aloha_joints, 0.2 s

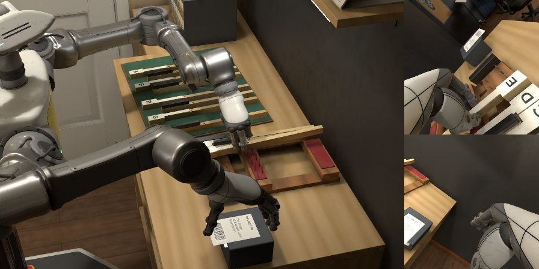R joints 48 127 -35 123 110 -54 25, 471 -513 287, 0 0 -100, 100 0 0, 104, tips 9 -10 133, 25 112 135, 7 113 135, -11 113 131. L joints 77 41 -65 112 78 -55 -5, 608 -55 86, 22 -3 -97, -3 100 -4, 7, tips 17 -39 134, 26 -62 136, 7 -63 135, -12 -47 60. Torso joints 591. Base. Camera 228 -1284 1152, 17 76 -63, 97 -23 -1
[1.341, 0.723, -1.138, 1.952, 1.355, -0.957, -0.089, 0.07, 0.017, -0.039, 0.134, 0.026, -0.062, 0.136, 0.007, -0.063, 0.135, -0.012, -0.047, 0.060, 0.834, 2.224, -0.616, 2.138, 1.928, -0.945, 0.438, 1.00, 0.009, -0.010, 0.133, 0.025, 0.112, 0.135, 0.007, 0.113, 0.135, -0.011, 0.113, 0.131, 0.591, 0.000, 0.000, 0.000]

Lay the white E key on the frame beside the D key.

[1.334, 0.722, -1.141, 1.950, 1.357, -0.953, -0.104, 0.00, 0.018, -0.057, 0.128, 0.024, -0.052, 0.133, 0.007, -0.056, 0.132, -0.011, -0.046, 0.061, 0.835, 2.224, -0.616, 2.139, 1.928, -0.945, 0.438, 1.00, 0.009, -0.010, 0.133, 0.025, 0.112, 0.135, 0.007, 0.113, 0.135, -0.011, 0.113, 0.131, 0.591, 0.000, 0.000, 0.000]
